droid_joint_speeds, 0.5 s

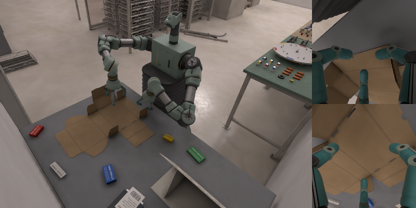R joints 104 15 -99 87 -109 103 112, 519 -30 139, 0 0 -100, -28 96 0, 109, tips 0 -62 147, 54 31 146, -54 31 146. L joints 54 34 -52 134 -145 124 133, 353 80 53, 0 -35 -94, 1 94 -35, 48, tips 0 32 132, 28 -16 133, -27 -16 133. Torso joints 288. Base. Camera 1033 838 976, -54 -51 -67, -72 69 5

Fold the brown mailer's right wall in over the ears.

[-0.20, -0.01, -0.02, 0.02, -0.15, -0.10, 0.53, 0.23, 0.000, 0.000, 0.000, 0.000, 0.000, 0.000, 0.000, 0.000, 0.000, -0.02, 0.00, 0.00, 0.00, -0.02, 0.00, -0.01, 0.66, 0.000, 0.000, 0.000, 0.000, 0.000, 0.000, 0.000, 0.000, 0.000, 0.000, 0.000, 0.000, 0.000]
